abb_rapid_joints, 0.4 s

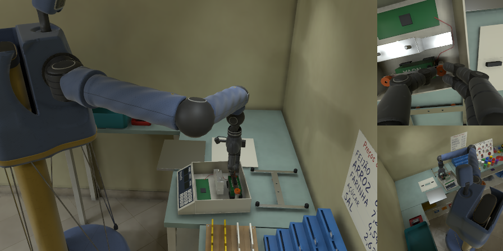R joints 94 64 -108 106 -76 -3 83, 681 -474 88, 0 0 -100, 65 76 0, 12, tips 0 -18 176, 15 15 177, -15 17 177. Torso joints 742. Base. Camera -79 -1553 1048, 39 78 -49, 89 -45 -1
MoveAbsJ [94.1,63.7,-107.9,106.4,-75.9,-2.9,82.5], vmax, fine, tool0;
g_MoveTo 11.8;
Set_thumb [0.0,-18.2,176.1];
Set_index [15.2,15.4,176.9];
Set_middle [-15.2,16.7,177.1];
Set_torso [742.1];
Set_base [0.0,0.0,0.0];

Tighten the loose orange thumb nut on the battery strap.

MoveAbsJ [93.2,63.8,-107.3,106.1,-75.6,-2.9,106.3], vmax, fine, tool0;
g_MoveTo 7.9;
Set_thumb [0.0,-15.5,174.7];
Set_index [15.2,14.7,177.5];
Set_middle [-15.2,14.7,175.9];
Set_torso [745.3];
Set_base [0.1,0.0,0.0];
